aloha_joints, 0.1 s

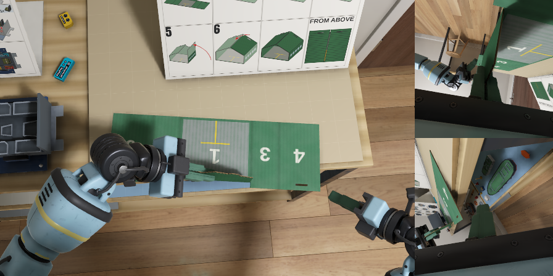R joints 15 34 40 105 -96 83 -150, 417 -482 -9, 61 51 -60, -43 -42 -80, 0. L joints 96 -8 -62 57 -85 68 -56, 519 -215 80, -24 -76 -61, 96 -29 -1, 2. Torso joints 361. Base. Camera 380 -163 991, 23 -8 -97, -24 -97 2
[1.676, -0.135, -1.085, 0.999, -1.486, 1.186, -0.978, 0.02, 0.269, 0.591, 0.703, 1.834, -1.671, 1.447, -2.619, 0.00, 0.361, 0.000, 0.000, 0.000]

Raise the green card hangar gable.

[1.676, -0.135, -1.086, 0.997, -1.487, 1.186, -0.977, 0.00, 0.274, 0.587, 0.690, 1.835, -1.680, 1.439, -2.615, 0.00, 0.361, 0.000, 0.000, 0.000]
